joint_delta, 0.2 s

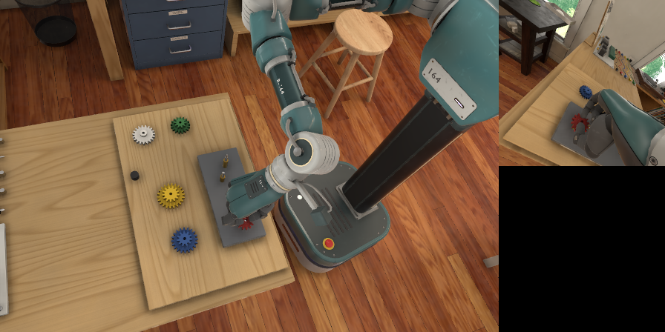R joints 83 22 -95 100 45 -82 97, 567 41 62, 0 6 -100, 98 -20 -1, 4, tips 18 33 107, 18 59 108, 6 45 62, -10 42 56, -22 42 51. Torso joints 690. Base. Camera 761 212 771, -33 -35 -88, -87 47 14

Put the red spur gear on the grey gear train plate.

R479533519520492546515496t500506497i501494497m500499501r500500501l501499501 B500500500
